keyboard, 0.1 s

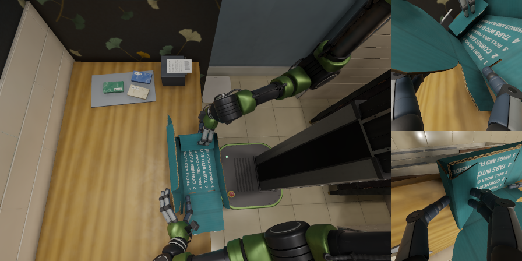R 74 756 243, -24 89 -38, 11 -37 -92, 34, tips 0 -21 145, 12 32 147, -12 28 147. L -17 750 6, -11 30 95, 69 71 -15, 100, tips 0 59 145, 12 -59 147, -12 -58 147. Base. Camera 1675, 6 94 33, 100 -7 0

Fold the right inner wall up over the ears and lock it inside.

R> x15 L> f5 w1 x1 thumb 0 -1 0 middle 0 2 0
